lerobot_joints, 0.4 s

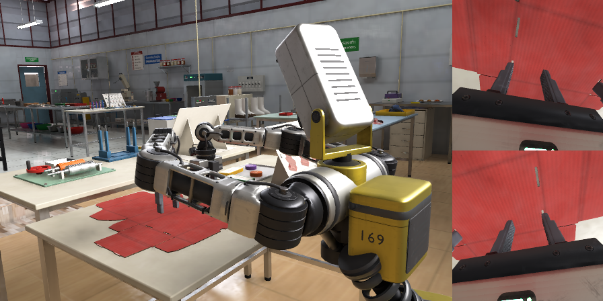R joints 99 13 -89 57 -84 98 -138, 557 -83 72, -1 0 -100, 4 -100 0, 50. L joints 102 14 -94 59 -79 95 -133, 553 88 71, 0 0 -100, 3 -100 0, 50. Torso joints 239. Base. Camera -320 743 432, 68 -71 -18, -73 -68 -3
{"right_j1.pos": 99.4, "right_j2.pos": 12.7, "right_j3.pos": -89.1, "right_j4.pos": 56.6, "right_j5.pos": -83.8, "right_j6.pos": 97.8, "right_j7.pos": -137.7, "right_grip.pos": 45, "left_j1.pos": 102.1, "left_j2.pos": 14.3, "left_j3.pos": -94.4, "left_j4.pos": 59.4, "left_j5.pos": -79.2, "left_j6.pos": 95.0, "left_j7.pos": -132.9, "left_grip.pos": 45, "t1.pos": 238.8, "forward.pos": 0.0, "left.pos": 0.0, "turn_left.pos": 0.0}

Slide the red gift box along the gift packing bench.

{"right_j1.pos": 95.1, "right_j2.pos": 13.5, "right_j3.pos": -90.5, "right_j4.pos": 58.4, "right_j5.pos": -86.2, "right_j6.pos": 93.1, "right_j7.pos": -137.0, "right_grip.pos": 46, "left_j1.pos": 97.9, "left_j2.pos": 15.4, "left_j3.pos": -95.8, "left_j4.pos": 62.1, "left_j5.pos": -81.5, "left_j6.pos": 90.5, "left_j7.pos": -131.8, "left_grip.pos": 45, "t1.pos": 238.9, "forward.pos": 0.0, "left.pos": 0.0, "turn_left.pos": 0.0}
